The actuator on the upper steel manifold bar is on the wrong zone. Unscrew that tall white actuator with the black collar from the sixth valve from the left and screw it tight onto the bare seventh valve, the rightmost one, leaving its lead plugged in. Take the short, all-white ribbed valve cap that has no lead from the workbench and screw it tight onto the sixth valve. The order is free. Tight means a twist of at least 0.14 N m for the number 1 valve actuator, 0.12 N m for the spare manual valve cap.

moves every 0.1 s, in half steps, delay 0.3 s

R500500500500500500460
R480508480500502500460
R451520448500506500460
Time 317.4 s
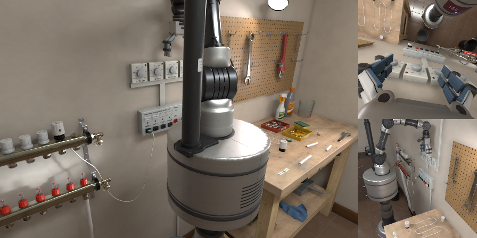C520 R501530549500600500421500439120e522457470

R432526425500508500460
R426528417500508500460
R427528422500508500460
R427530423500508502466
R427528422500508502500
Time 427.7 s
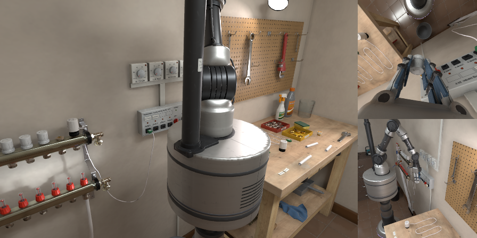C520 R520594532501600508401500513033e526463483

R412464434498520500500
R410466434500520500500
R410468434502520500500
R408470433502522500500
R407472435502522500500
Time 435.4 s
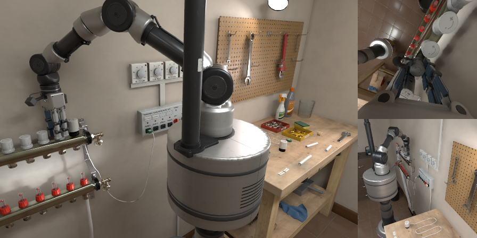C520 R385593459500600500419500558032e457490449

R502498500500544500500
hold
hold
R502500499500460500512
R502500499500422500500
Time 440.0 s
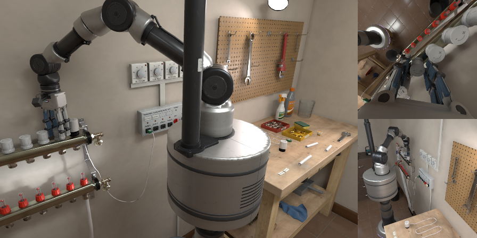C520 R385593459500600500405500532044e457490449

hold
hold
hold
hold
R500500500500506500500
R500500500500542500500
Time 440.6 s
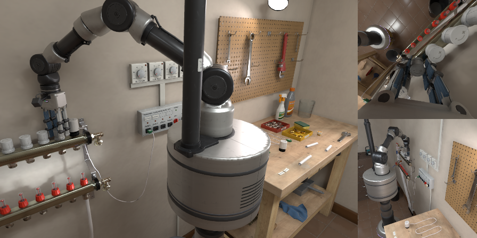C520 R385593459500600500405500532033e457490449

R500500500500582500500
R500500500500604500500
R500500500500608500500
R500500500500608500500
R500500500500598500500
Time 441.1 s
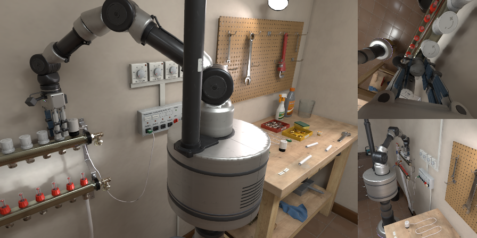C520 R385593459500600500419500558032e457490449

R500500498500564500500
hold
hold
hold
R500500498500462500512
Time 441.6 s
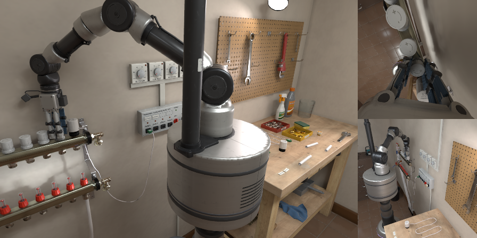C520 R385593459500600500492500600032e457490449

R500500498500424500500
R500500500500400500500
R500500502500390500500
R500500502500388500500
R500500500500396500500
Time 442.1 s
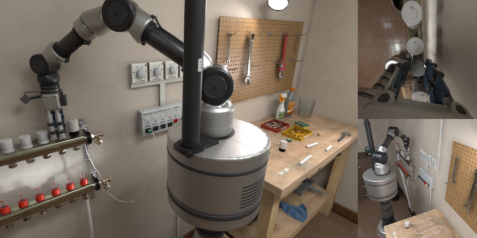C520 R385593459500600500458500591044e457490449

R500500500500432500500
R500500500500476500500
hold
R500500500500500500500
hold
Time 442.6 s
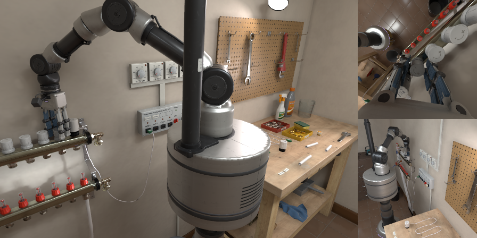C520 R385593459500600500405500533044e457490449

R500500500500500500486
hold
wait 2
R500500500500508500500
R502500500500544500500
R502500500500582500500
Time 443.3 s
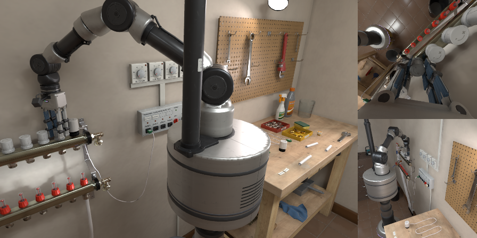C520 R385593459500600500405500532033e457490449

R502500500500602500500
R502500500500606500500
R502500500500606500500
R502500500500600500500
R502500499500564500500
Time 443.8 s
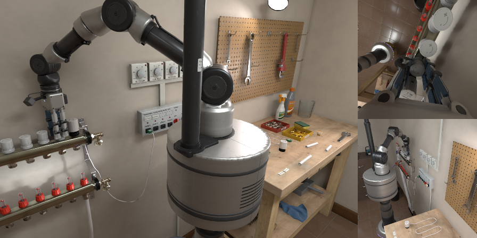C520 R385593459500600500432500574032e457490449

R502500499500524500500
hold
hold
R502500499500462500512
R502500499500422500500
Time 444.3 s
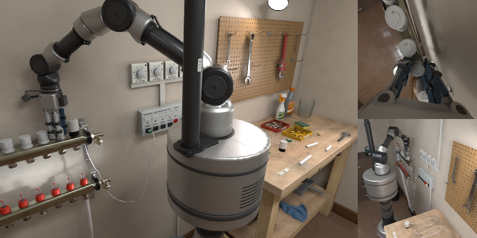C520 R385593459500600500493500600032e457490449

R500500500500398500500
R498500500500390500500
R500500500500386498500
R500500500500392500500
R500500500500432500500
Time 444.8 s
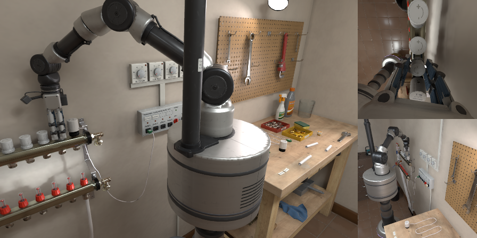C520 R386593459500600500459500591043e457490449

hold
hold
R500500500500500500500
hold
hold
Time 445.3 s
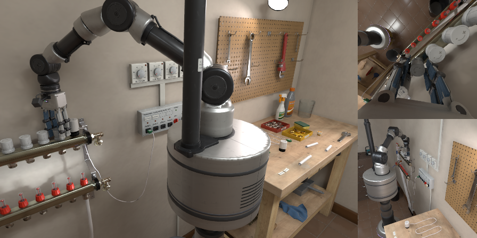C520 R386593459500600500405500532044e457490449

R500500500500500500486
hold
hold
hold
hold
hold
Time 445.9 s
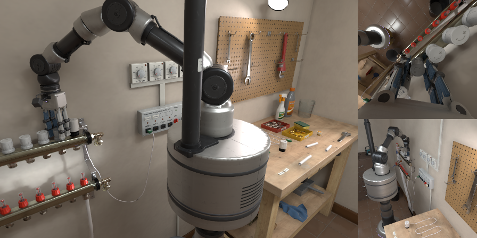C520 R386593459500600500405500532039e457490449

R500500500500508500500
R500500500500544500500
R500500500500582500500
R500500500500604500500
R500500500500608500500
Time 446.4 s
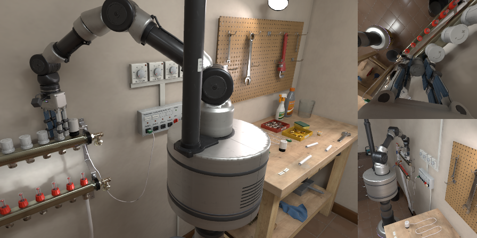C520 R385593459500600500407500537032e457490449

R502500500500608500500
R502500500500600500500
R502500500500562500500
hold
R500500498500504500500
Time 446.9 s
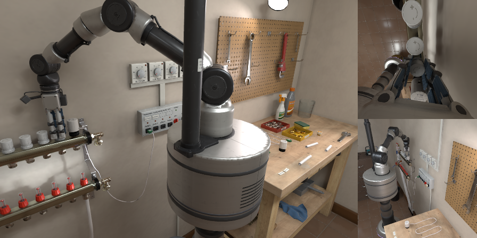C520 R385593459500600500466500594032e457490449

hold
hold
R500500500500462500512
R500500500500422500500
R500500500500400500500
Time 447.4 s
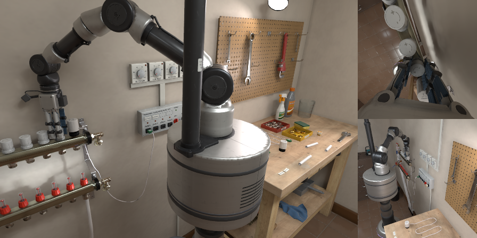C520 R385593459500600500493500600032e457490449

R500500500500392500500
R500500500500388500500
R500500500500394500500
R500500500500432500500
R500500500500472500500
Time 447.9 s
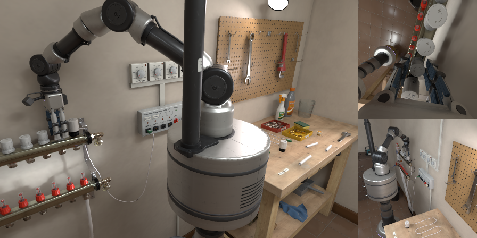C520 R385594459500600500426500567044e457490449

hold
hold
R500500500500502500486
hold
hold
hold
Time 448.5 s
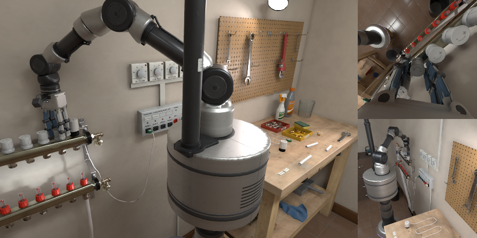C520 R385593459500600500405500531044e457490449

hold
hold
R500500500500506500500
R500500500500542500500
R500500500500582500500
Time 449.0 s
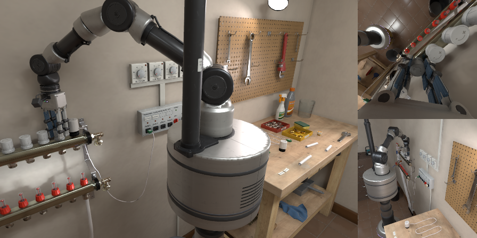C520 R385593459500600500405500532032e457490449

R500500500500604500500
R500500500500608500500
R500500500500606500500
R500500500500600500500
R502500500500562500500
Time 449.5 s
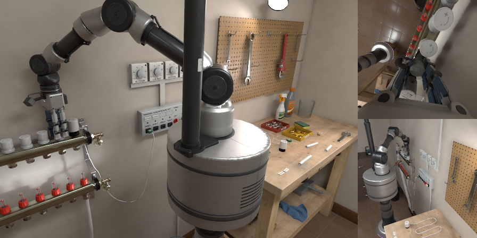C520 R385594459500600500425500566032e457490449

R502500500500524500500
hold
R500500500500500500500
hold
R500500500500494500512
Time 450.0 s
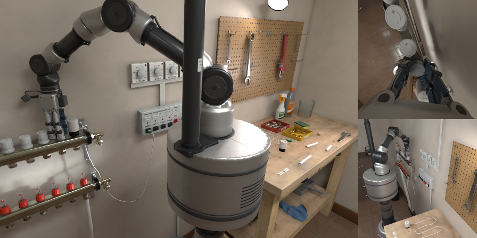C520 R385594459500600500492500600032e457490449

R500500500500462500500
R502500500500426500500
R500500500500402500500
R500500500500392500500
R500500500500388500500
R500500500500394500500
